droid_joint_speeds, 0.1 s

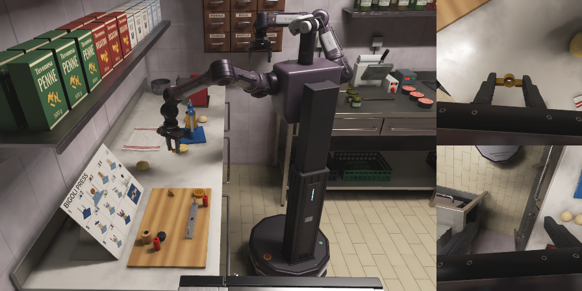R joints 149 -9 -118 72 -77 67 164, 439 73 431, 0 0 -100, 0 100 0, 110. L joints 47 134 -88 97 -56 24 12, 79 673 147, -1 0 -100, 75 66 -1, 41. Torso joints 829. Base. Camera -1294 823 973, 83 -23 -51, -28 -96 -2

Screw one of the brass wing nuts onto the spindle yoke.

[0.00, 0.01, 0.01, 0.02, 0.00, -0.01, 0.01, 0.00, 0.01, -0.29, 0.64, -0.02, -0.52, -0.07, 1.27, 0.71, 0.000, 0.000, 0.000, 0.00]
